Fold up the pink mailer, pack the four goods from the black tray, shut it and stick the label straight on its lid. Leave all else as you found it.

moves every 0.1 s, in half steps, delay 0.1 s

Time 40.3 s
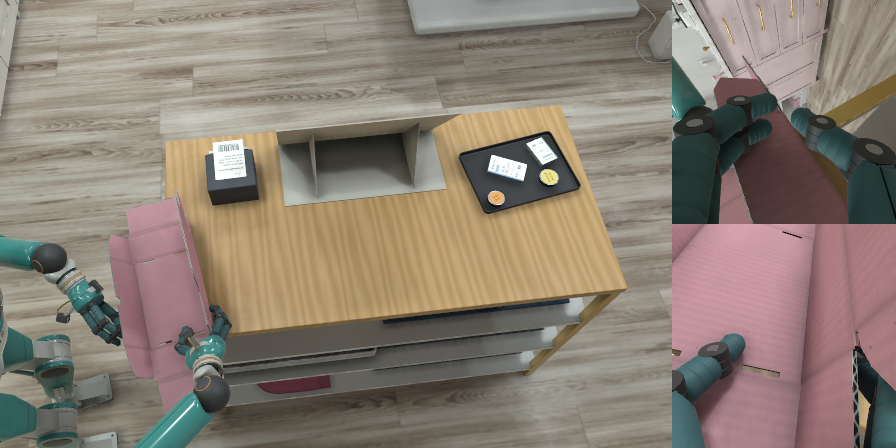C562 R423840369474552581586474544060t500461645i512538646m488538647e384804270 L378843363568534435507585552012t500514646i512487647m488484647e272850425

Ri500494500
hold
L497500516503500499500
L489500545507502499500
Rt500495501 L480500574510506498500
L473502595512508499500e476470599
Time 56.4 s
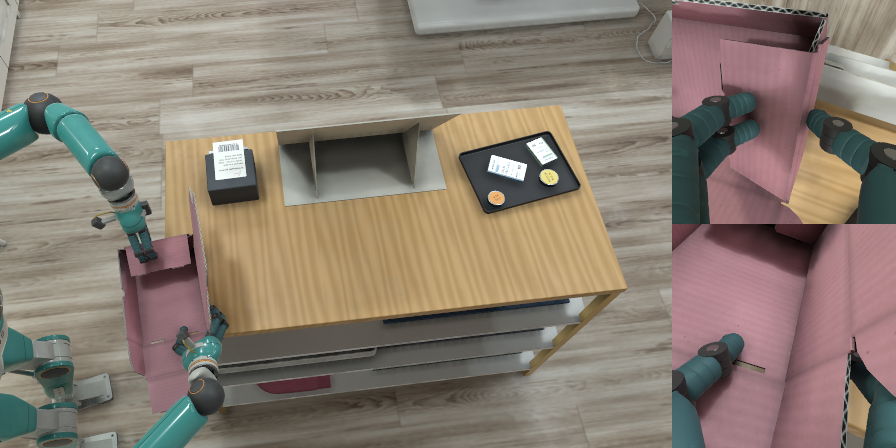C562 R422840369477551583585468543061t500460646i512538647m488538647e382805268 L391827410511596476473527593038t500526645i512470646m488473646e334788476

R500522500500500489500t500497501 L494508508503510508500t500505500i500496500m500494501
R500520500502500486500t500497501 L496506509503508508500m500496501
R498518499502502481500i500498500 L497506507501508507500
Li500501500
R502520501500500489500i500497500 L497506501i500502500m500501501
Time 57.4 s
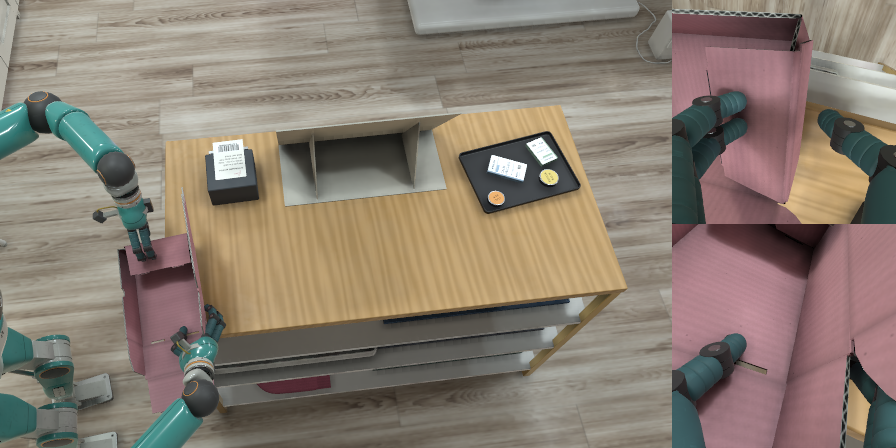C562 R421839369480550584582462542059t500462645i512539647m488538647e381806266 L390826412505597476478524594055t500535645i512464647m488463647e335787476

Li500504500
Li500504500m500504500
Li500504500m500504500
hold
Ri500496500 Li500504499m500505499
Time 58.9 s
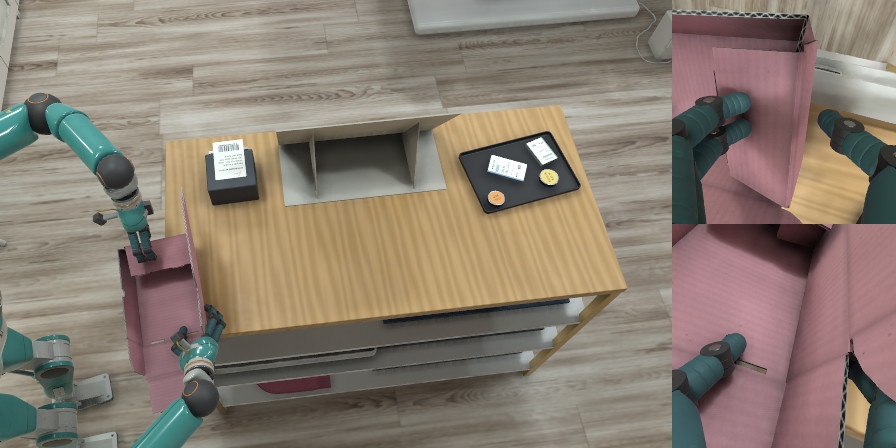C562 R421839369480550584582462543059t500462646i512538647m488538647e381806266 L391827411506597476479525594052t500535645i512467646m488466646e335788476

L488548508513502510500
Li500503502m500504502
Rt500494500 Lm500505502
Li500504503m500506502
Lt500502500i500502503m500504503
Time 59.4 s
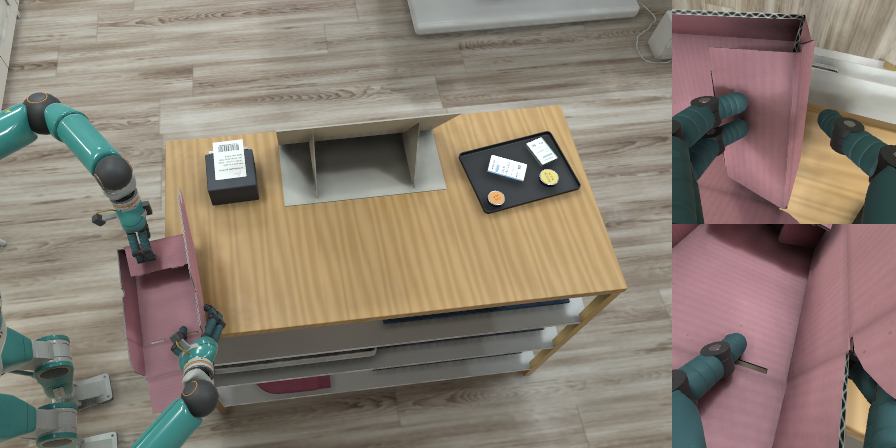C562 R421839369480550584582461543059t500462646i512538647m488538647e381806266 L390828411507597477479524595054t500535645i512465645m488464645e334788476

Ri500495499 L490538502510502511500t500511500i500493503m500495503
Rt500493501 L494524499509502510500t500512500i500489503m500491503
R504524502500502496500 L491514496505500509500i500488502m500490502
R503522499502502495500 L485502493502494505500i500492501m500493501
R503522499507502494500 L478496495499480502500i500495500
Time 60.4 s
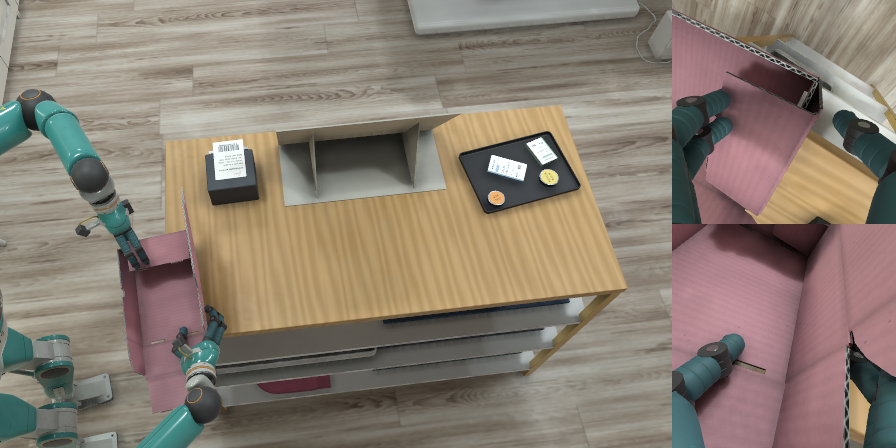C562 R421839368479543588583460539060t500460645i512538646m488538647e379809266 L382827409517596476446529579079t500547645i512452647m488450648e328790480

R500524500506502496500 L482508477499430497500m500504499
Rt500496501 L489506475501430498500m500504499
L500506476500432500500m500505499
L512506479502436501500e550510457
L522506486502450501500m500504500e546486466
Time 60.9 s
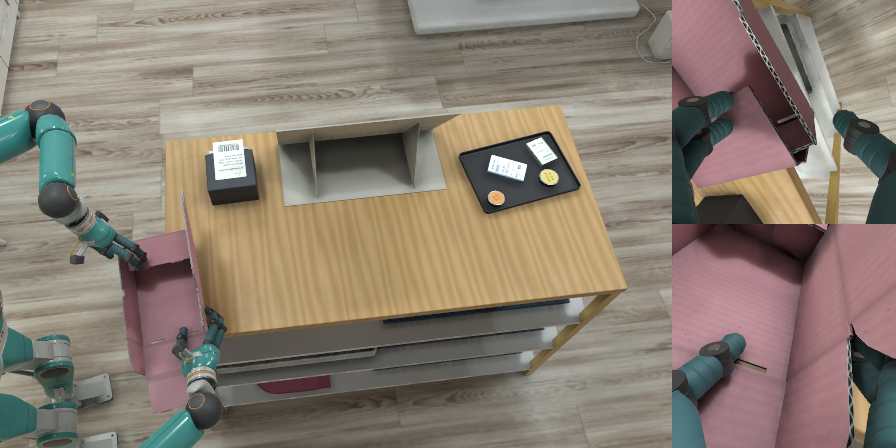C562 R421839368479538590583459537060t500461646i512538646m488538647e378811266 L378828403531595491410533530077t500547645i512454646m488452646e333795474

L531506494502468501500m500504501e531480479
L532506501499482502500e518490488
Rt500496500 L528506506
Ri500494500 L523506508m500500501
Rt500495500 L519506506
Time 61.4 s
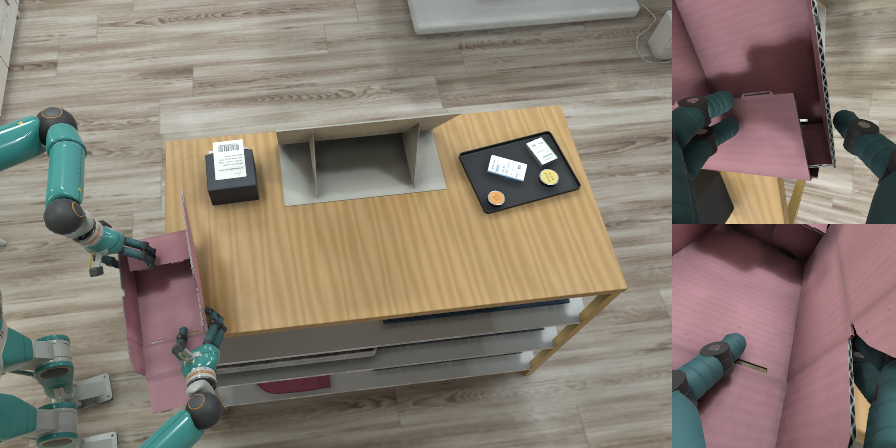C562 R421839368479538590583459537060t500462646i512539646m488538647e378811266 L384828401533594501406533505075t500547645i512454646m488457646e340793469

L514506504m500499501
L510506502t500497500m500498501
Rt500495501 Lt500496501
Lt500495501
Ri500493500 Lm500498500
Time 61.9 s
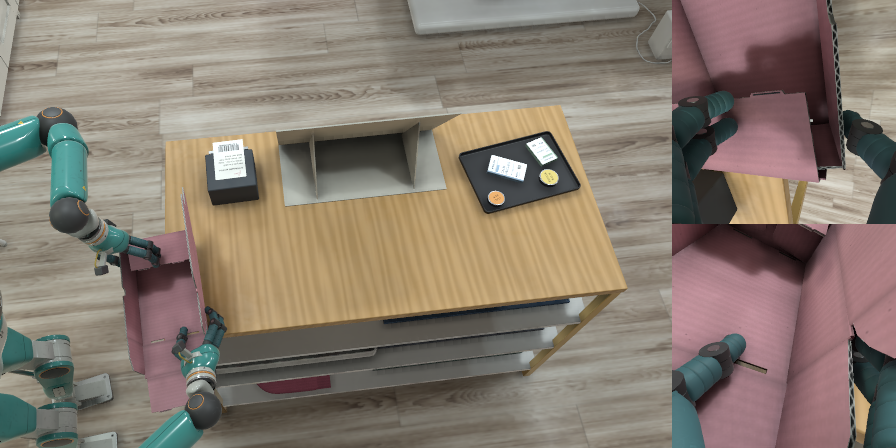C562 R421839368480538590583458536060t500461645i512539647m488538647e377812266 L386828401532595501406532505079t500550645i512454646m488455647e341792469

L503504503489500495500t500494500
L501502503475502487500t500494500
R501522503i500493499 L499500502462502481500t500494500
L499498502456502480500
L502500501456504480500
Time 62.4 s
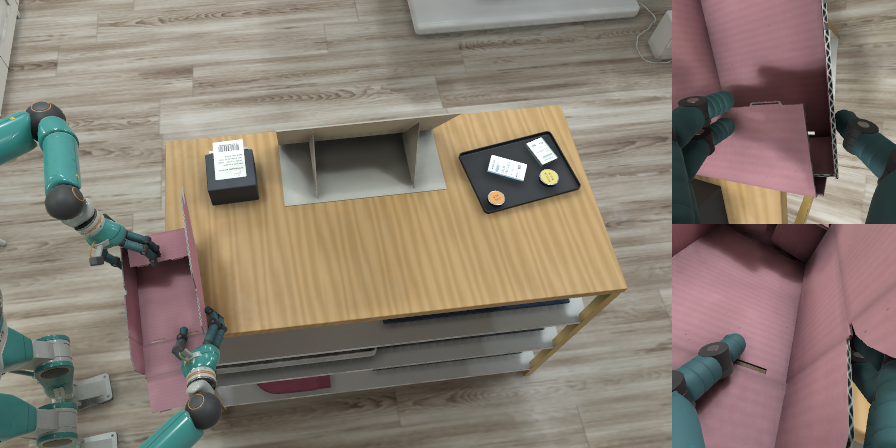C562 R421839368480538590583459536060t500461645i512538647m488538647e377812266 L386828401542589482409542498076t500547646i512454646m488453647e332796475

L504502502458506481500m500501500
Ri500494499 L505504502468504488500
L507504503482502496500t500497500
L508502501
Rt500495502 Lt500498500m500501500
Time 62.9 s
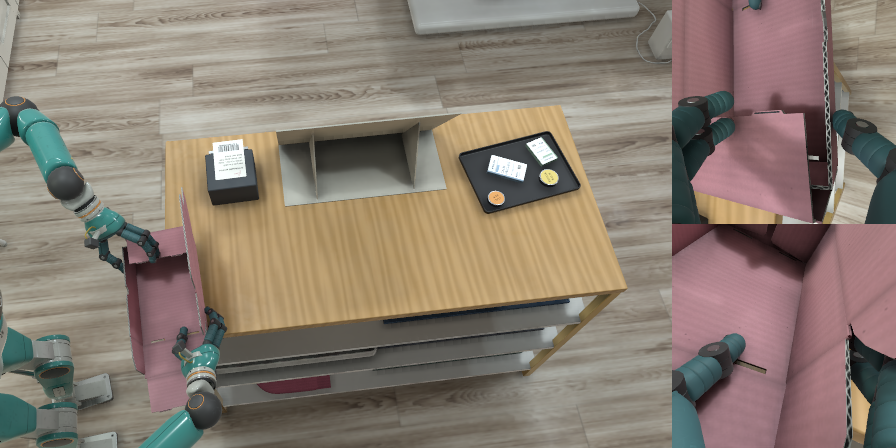C562 R421839368480538590583458536059t500461645i512538646m488538647e377812266 L386827401550576457414549488075t500546646i512454646m488453647e313801483

hold
Ri500495500 Lm500502500
Lt500498500
Rt500495501 L506504496501502503500
L507504490500502504500t500498500
Rt500495500 L508504486
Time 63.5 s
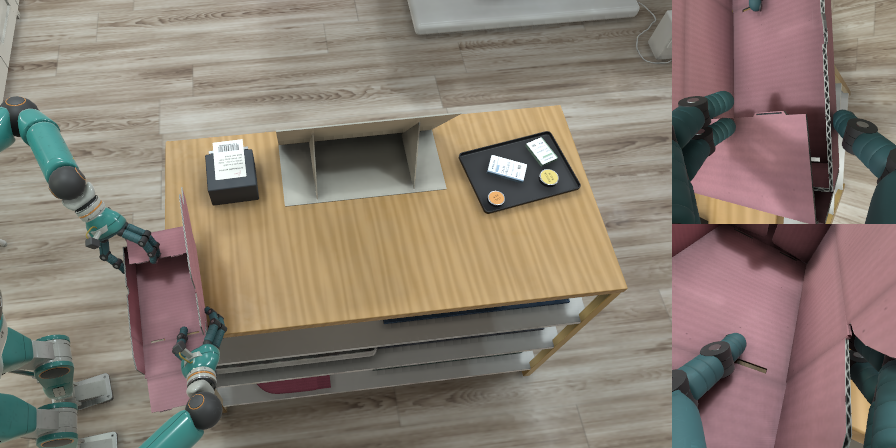C562 R421839368479538590583459537059t500462646i512538647m488538647e378811266 L387827400549576457413549488075t500547646i512454646m488454647e313801483

L508504482
L507504484t500498500
L508502488
L505502494
Lt500498500m500499500
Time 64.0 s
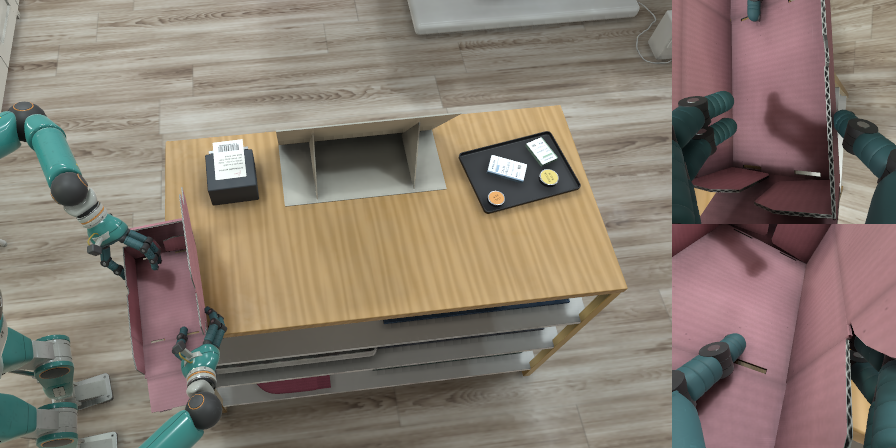C562 R421839368480538590583459536059t500461645i512538647m488538647e378812266 L388828397548576457413548488075t500547645i512454646m488455647e317802481

Ri500495499 L503502499
hold
Lt500499500i500499500m500499500
L496502498t500503500i500496500m500496500
L486502496t500504500
L476494496t500504500
L469482495
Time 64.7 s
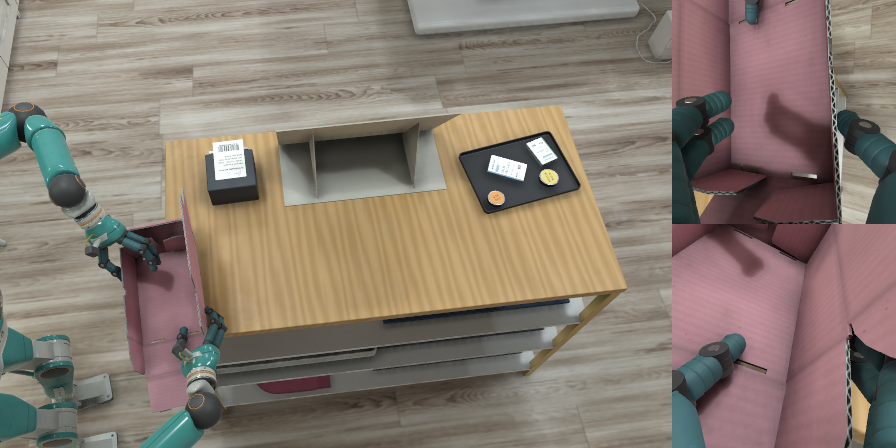C562 R421839368479538590583459536059t500461645i512538646m488538647e378812266 L386828396548576457413548489081t500550645i512452647m488452647e317803481

L476466500497504501500t500501500
L488454508493508501500
L491452529484510497500t500499500
L488460556474510490500
L484476574468508483500e362452548
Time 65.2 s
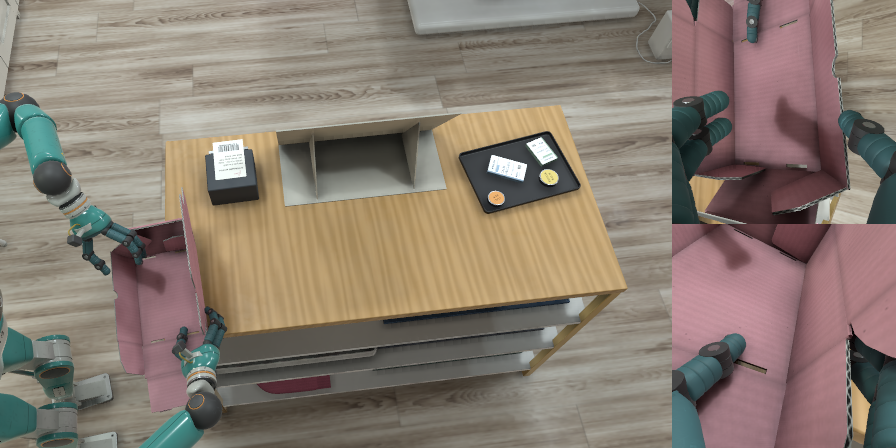C562 R421839368479538590583459536059t500461645i512538646m488538647e377812266 L380818398546573450413548490084t500552645i512451646m488451647e311797486

L482492580468506479500
L485504579469502477500
L485522568471496472500
L484538556475490467500
Ri500495500 L480550544476486465500
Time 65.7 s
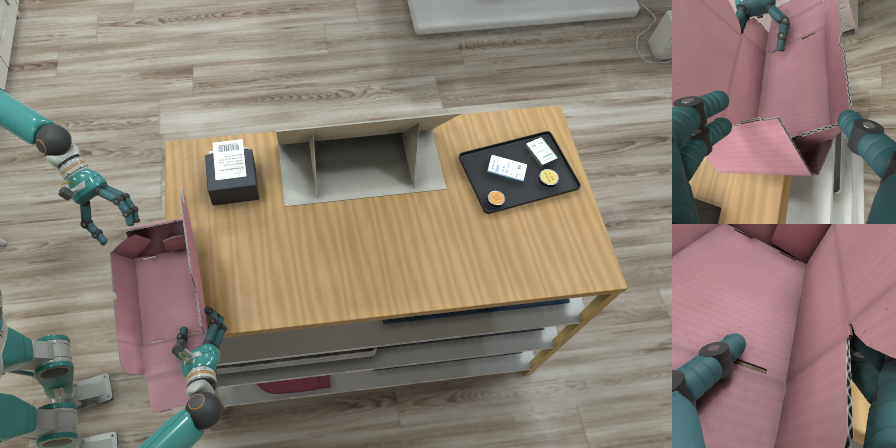C562 R421839368479538590583459536059t500461645i512538646m488538647e377811266 L376815417557546431424560477084t500551645i512451646m488450647e276792492

L480564530477482463500
L483572514480480467500
L490566487486482476500
Ri500494500 L500552465492488488500
Rt500495501 L510526452497494497500
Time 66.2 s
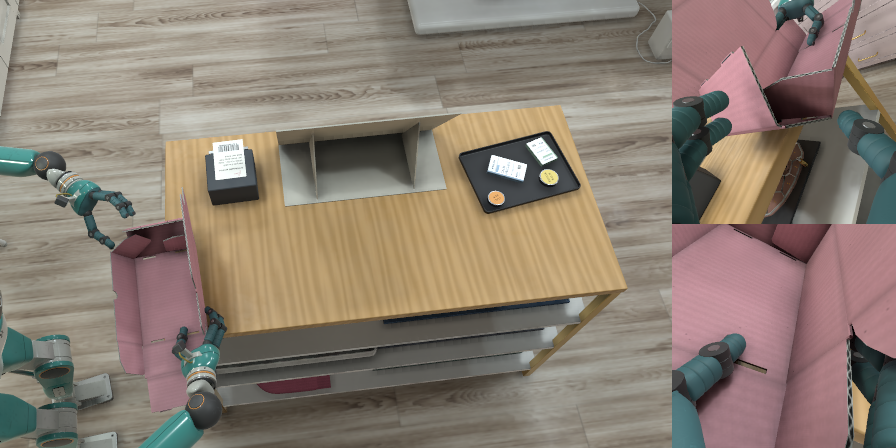C562 R421839368480538590583459536059t500461645i512538647m488538647e377811266 L371830423576513437449573453084t500551645i512451646m488450647e252824467

L520498450
L531476461504506502500
L537466475509514504500
L540468485512520508500
L538476489514520508500
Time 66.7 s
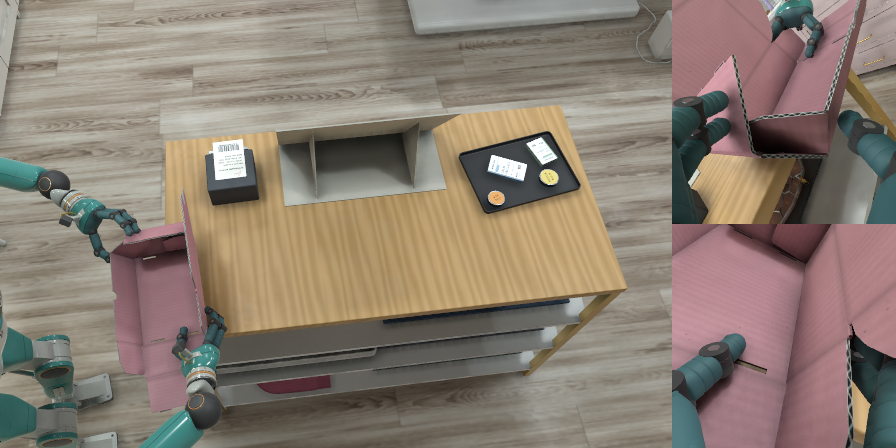C562 R421839368480538590583458536059t500461645i512538647m488538647e377811266 L377829412575513435449574456084t500551645i512450646m488450647e261824471

L531486479509514509500
L524496467505506509500
L519504462501500512500
Ri500494499 L518508464498498514500t500497500
L518514471496498523500e541500501
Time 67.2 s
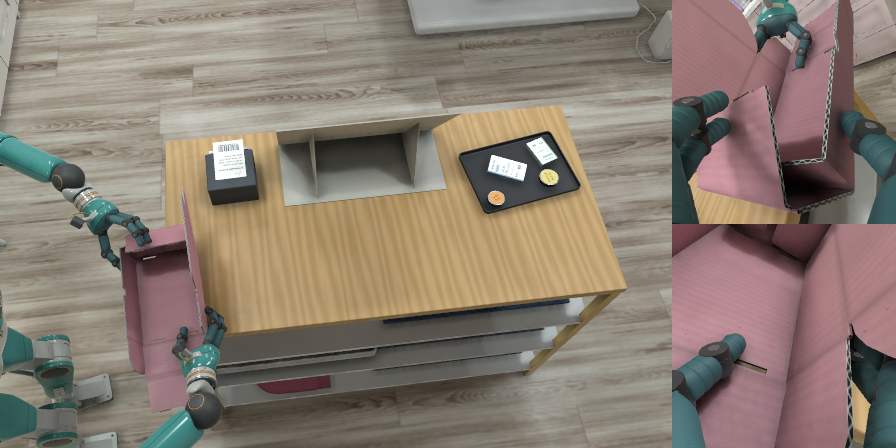C562 R421839368480538590583459536059t500461645i512538647m488538647e377811266 L384826405566524429439572467086t500553645i512450646m488450647e278818479

L516520479495496531500e541502501
L514522489495496531500t500497501
L512520492495498526500m500501500
L509514500
L505512502499500506500
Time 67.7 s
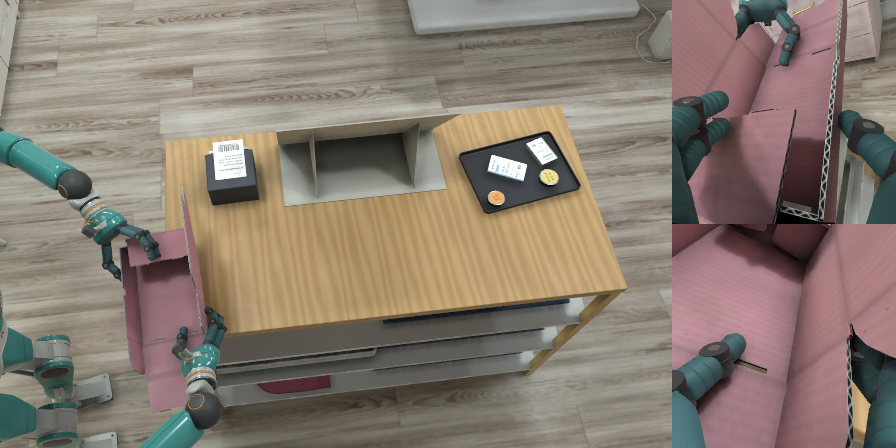C562 R421839368480538590583458536059t500462645i512538647m488538647e378812266 L387829399561536429425555463083t500551646i512450646m488450646e287819479

hold
L505510504500498504500t500499500
hold
hold
L503508519502496505500t500500499i500501500
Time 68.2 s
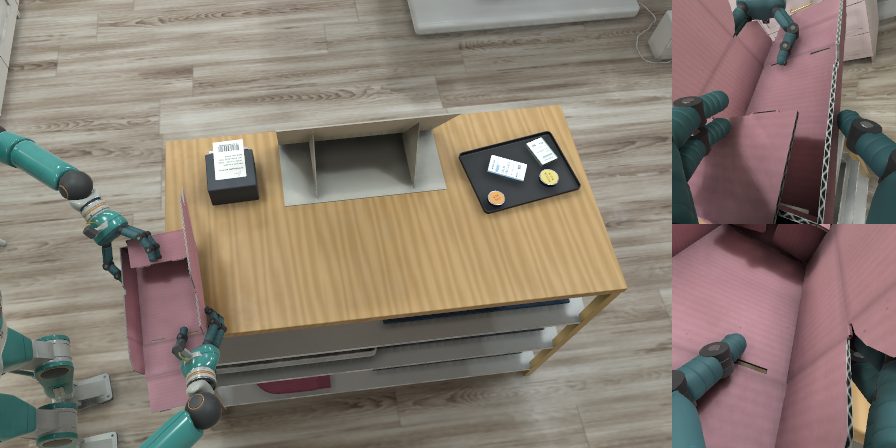C562 R421839368480538590583458536059t500462645i512538647m488538647e377812266 L387830399560537429424554463083t500550646i512450646m488450646e288819479

L500504530503494508500t500493499i500507500m500507500
L496496542497492512500t500484499i500513500m500513500
L492488547488490512500t500478499i500516500m500519500
L487488549486490498500t500482499i500510500m500517500
L483490543483490479500t500485498i500509499m500514499
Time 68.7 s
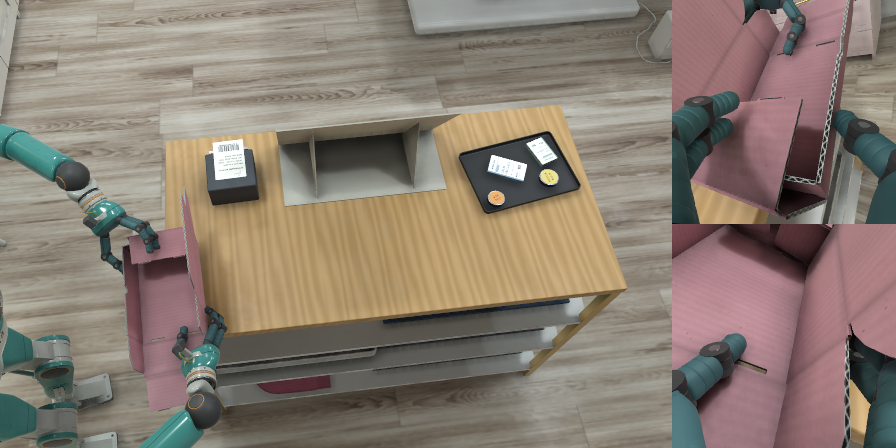C562 R421839368480538590584458536059t500462645i512538646m488538647e377812266 L385828406562539432423549458067t500543645i512461646m488456647e284815482

L484494537483484470500t500491499i500507499m500510499
Rt500494501i500495500 L487498529481480469500t500496500i500504500m500506500
L488504521484480473500t500496500i500504500m500504500
L491512516486482476500t500497500
L493516510490486483500t500498500i500501500
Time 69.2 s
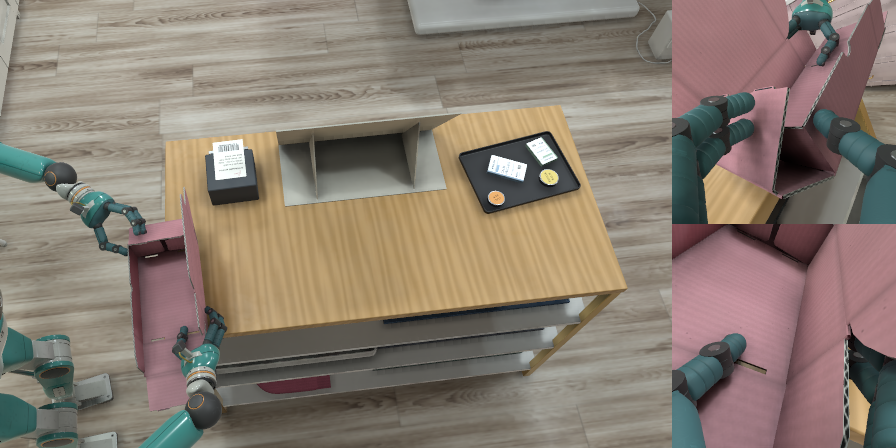C562 R421839368480538590584458536059t500462645i512538646m488538647e377812266 L381826415577512438443557440045t500531645i512470646m488469646e264823473

L496518505495490487500t500499500m500501500
L499514502497494492500
Lt500501501i500499501
hold
hold
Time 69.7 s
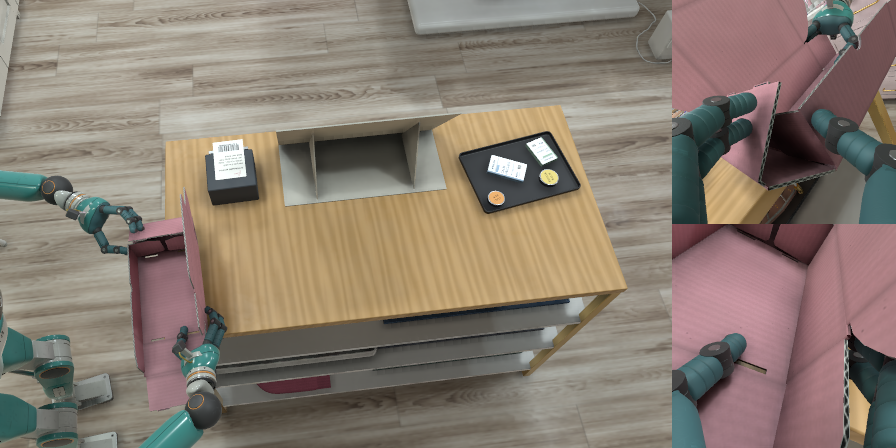C562 R421839368480538590584458536059t500462645i512538646m488538647e377812266 L380828417583500444455559433044t500530645i512471646m488467647e257833460

L505506494519524497500m500501500
L508506488536546494500t500500499i500501499m500501500
Ri500495500 L510508487545552492500t500501499i500499499m500499500
L510510483548548491500t500503500i500497500m500497500
Rt500493501 L511508481549544498500i500497500
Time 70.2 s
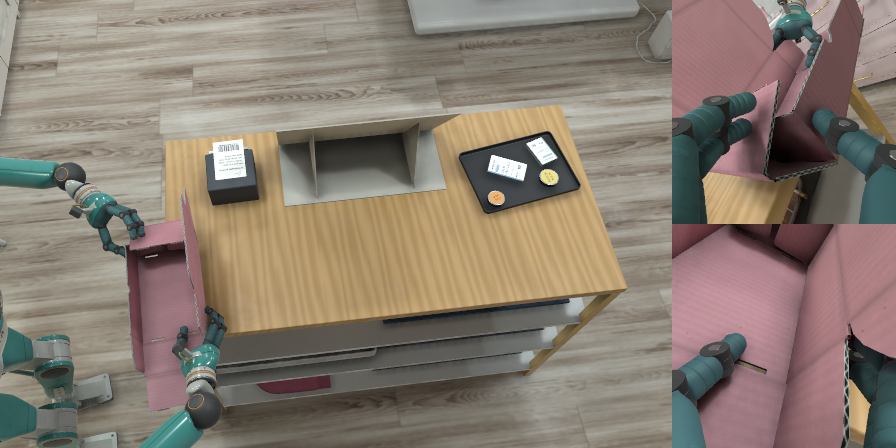C562 R421839368480538590584458536059t500462646i512538647m488538647e377812266 L380829414566511426444573461045t500531645i512471646m488467647e267830467

L512504483550540507500t500502500
L510504487545532511500
L507504490540524513500
Ri500496500 L506504492529518513500
L506506496517512510500m500503500
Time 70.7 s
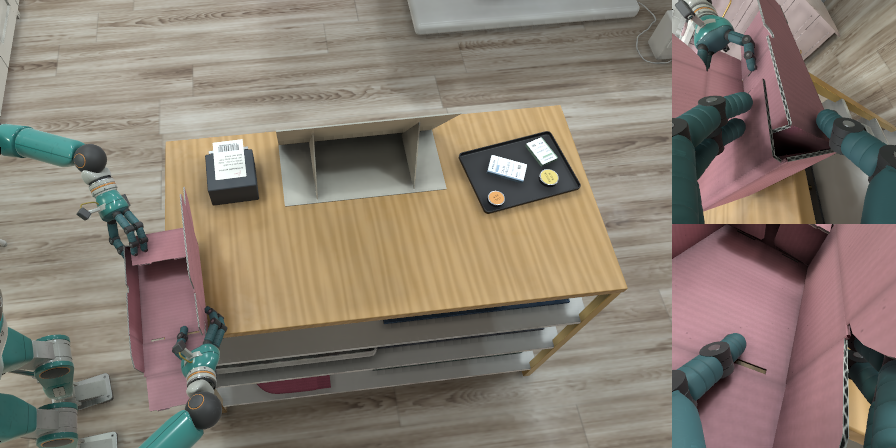C562 R422839368480538590584458536059t500462646i512538647m488538647e377812266 L381831409539546420437576513052t500534645i512468646m488462647e289816481

L505506498508506506500
Lm500504500
Lm500505500
Rt500493500
L502504501500500500500m500506500
L504506502500502496500
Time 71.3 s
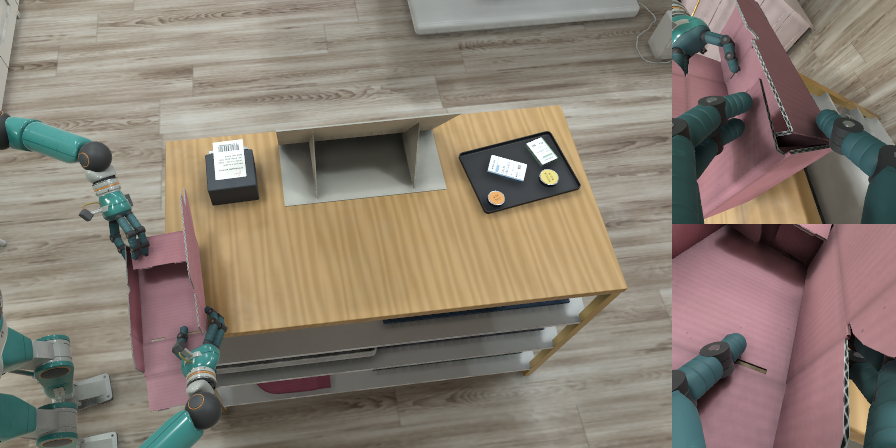C562 R421839368480538590584458536059t500462645i512538647m488538647e377812266 L382831408532554422435572524052t500534645i512468646m488461647e295813482

L506506501500502491500m500507500
hold
L504504500501500498500m500507500
Rt500493501 L505502498504504502500t500499500
L506502496506506505500
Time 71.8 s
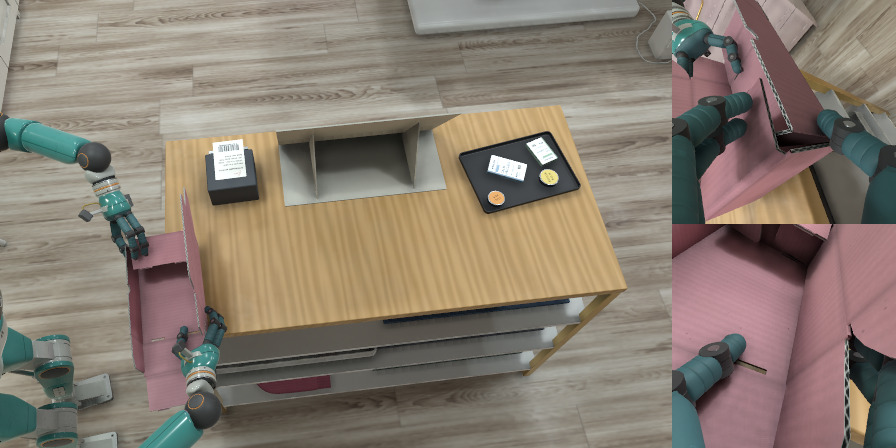C562 R421839368480538590584458536059t500462645i512538647m488538647e377812266 L382831408534553422439575525052t500535645i512468646m488463647e294813482

L506504496504504506500
hold
L503504499t500498500
hold
L503504499500500500500
L504502500499500497500t500498500
L506502501498502495500m500505499
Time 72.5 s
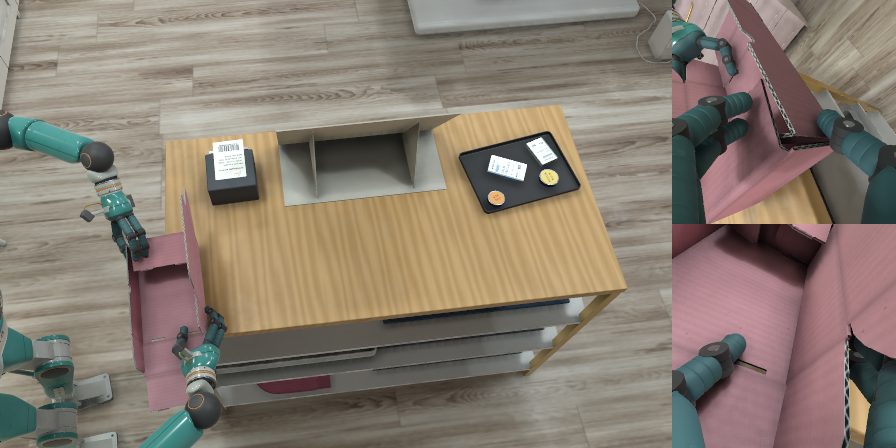C562 R421839368480538590584458536059t500462645i512538647m488538647e377812266 L382831408530556423439573529051t500535645i512468646m488464647e297812482

Ri500496499 L506502501500502496500
Lt500497500
hold
Lm500502500
hold
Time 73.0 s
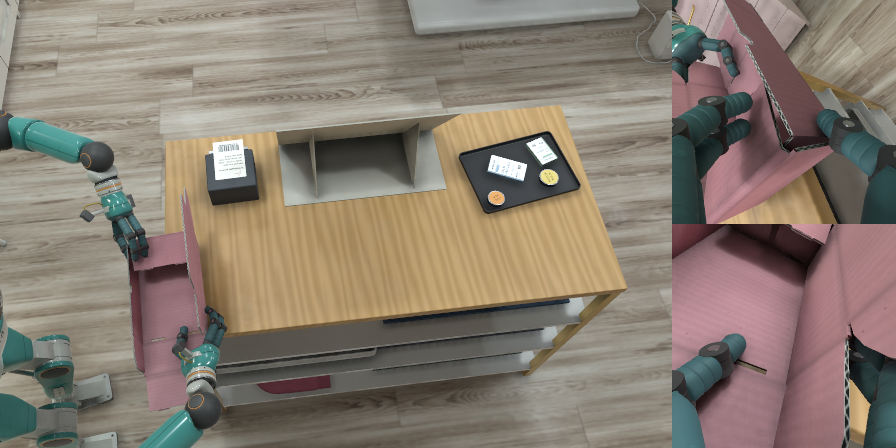C562 R421839368480538590584458536059t500462645i512538646m488538647e377812266 L382831408531556423441575530050t500534645i512468646m488466646e297812482

Rt500493502i500496500 Lm500501500
L506502501502500501500t500501500i500496500m500498500
L506504501516506507500t500502500i500495500m500497500
L505506502535514516500t500503500m500497500
Ri500496500 L506504507541516521500t500503500m500497500
Rt500492500 L507502510540518522500t500502500
L507502510534520511500t500501500m500499501
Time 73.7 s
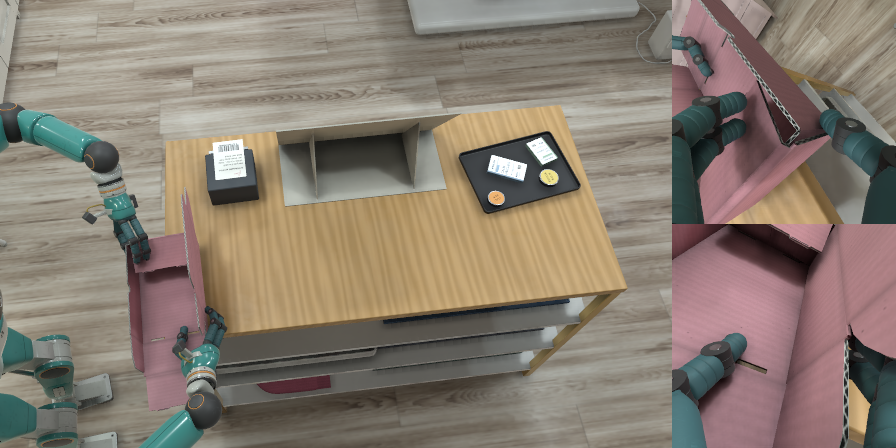C562 R422839368480538590583458536059t500462646i512538646m488538647e377812266 L382832408519573435437560549057t500537645i512464646m488462646e308805483

L507502508525524498500
L506508507508522486500
L506512507494516480500
L505512504494508484500
Ri500495500 Lm500502500
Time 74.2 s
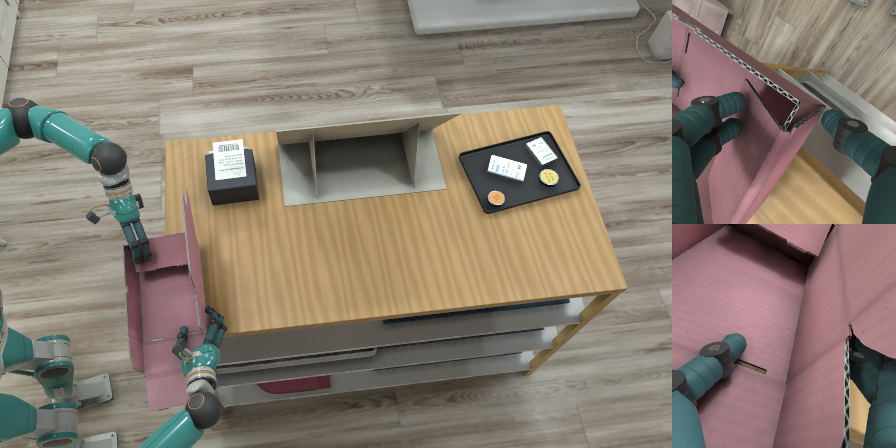C562 R422839368480538590584458536059t500462645i512538646m488538647e377812266 L383833411512582445451553569060t500538645i512464646m488459647e315801483

Lm500503500
hold
L502504501498500499500t500496500i500504500m500501500
L502506501498498490500t500488500i500512501m500500499
L502508501498498484500t500488500
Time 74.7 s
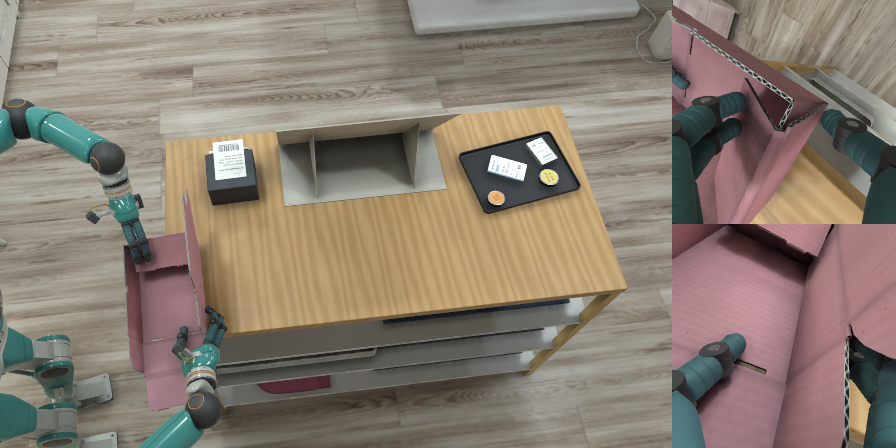C562 R422839368480538590584458536059t500462645i512538647m488538647e377812266 L384834411515581443454557569057t500537645i512465646m488459647e313802483

L504504502503502488500t500498500i500500501m500501500
L508500501508506497500t500498499i500503498m500505500
L512498499512512503500
L511498500514514504500t500495499i500507498m500507500
L511500500516514503500t500495499
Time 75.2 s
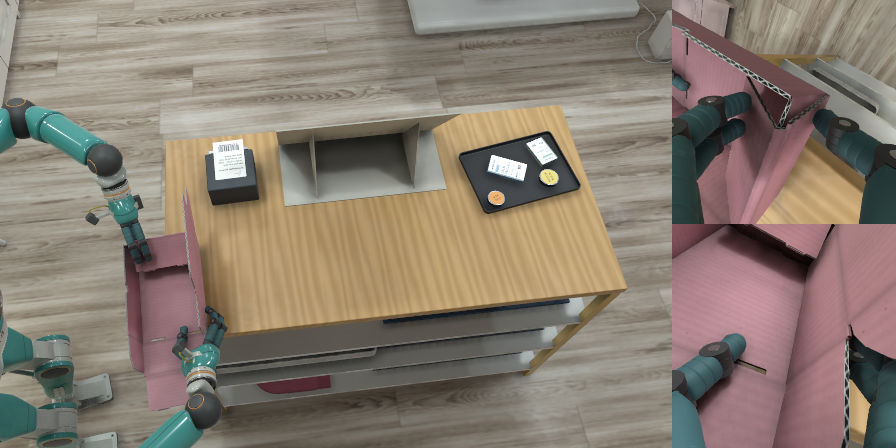C562 R422839368480538590584458536059t500462645i512538647m488538647e377812266 L385834411517583447461555574049t500531645i512468646m488463646e313802483

L512502503516514503500i500506500
L512504503518516504500t500496500i500506500m500503500
L513508506521516503500
L513512506523516504500t500497500i500506499
L511514505524514504500m500502500
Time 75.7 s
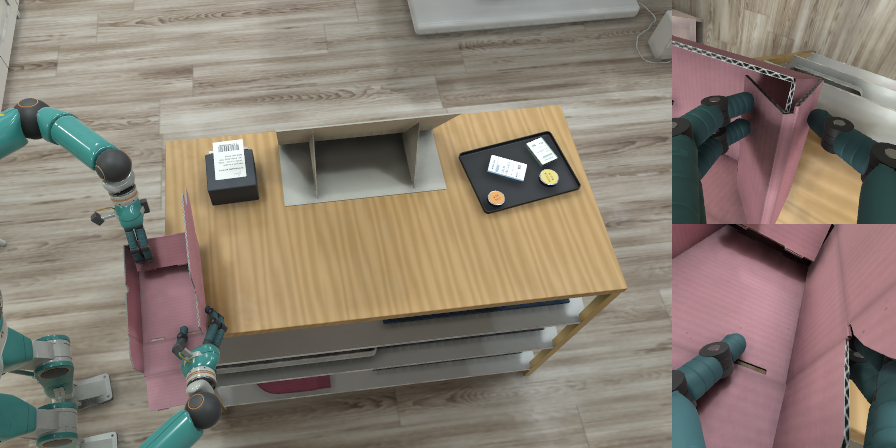C562 R422839368480538591584458536059t500462645i512538647m488538647e377812266 L387834411508591460472540587041t500527645i512470646m488466646e323798480

L511520505527512503500i500505499
L509524504529510504500i500505500m500503500
Rt500492501 L505530502540506509500
L504534502550500511500
L501538503548498510500m500504500
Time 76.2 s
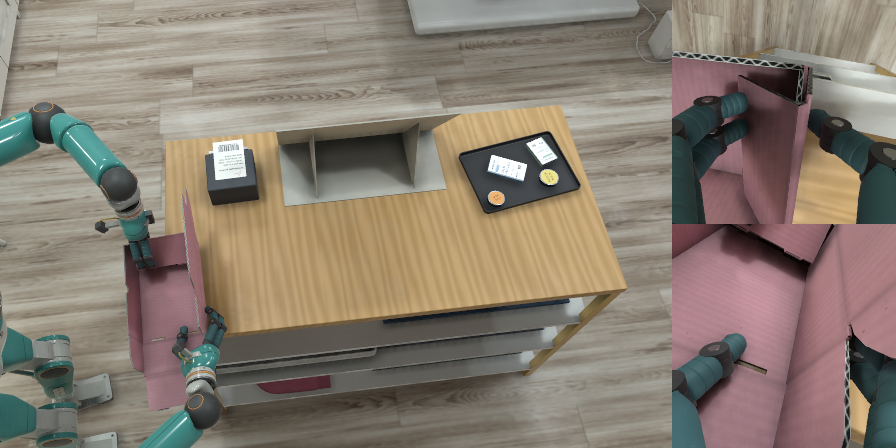C562 R421839368480538591584458536059t500462645i512538647m488538647e377812266 L389836411502599485481515597044t500526645i512465646m488464646e335794473

L499542508537498510500e542486466
L498540514525498509500e523488482
Rt500491500 L497538516
hold
Rt500490500
Ri500494500 L497536516t500497499i500508501m500504501
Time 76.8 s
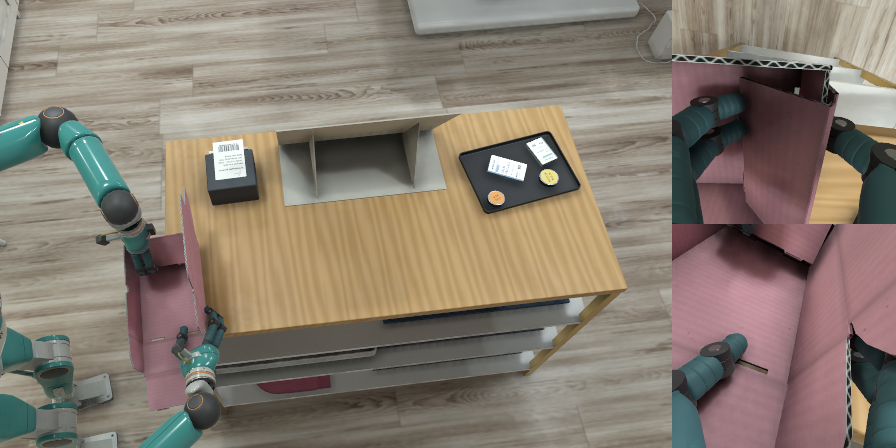C562 R421839368480537591584458535059t500463645i512539647m488538647e377812266 L389837410499600502480498598047t500529646i512464645m488464645e344789467

Rt500490501 L498522510503498503500t500499500i500503501m500501501
L498508504488498501500t500501500i500499500m500499500
Rt500490501 L497506507462498496500t500502500i500498500m500498500
L496504514441500489500
R498520499499500488500 L496496518444500488500
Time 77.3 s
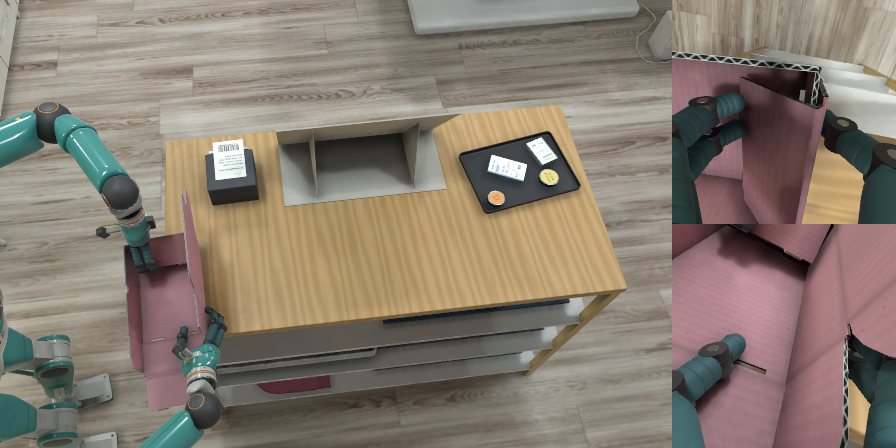C562 R422839368480537591584458536059t500461645i512537647m488538647e377812266 L389836410502598481479518596052t500530646i512462645m488462645e338791472

R498518499498498484500 L498490514457498489500
R498518499501498483500i500496499 L501494507476498494500
R498518499501500483500
L502502501
Rt500492501
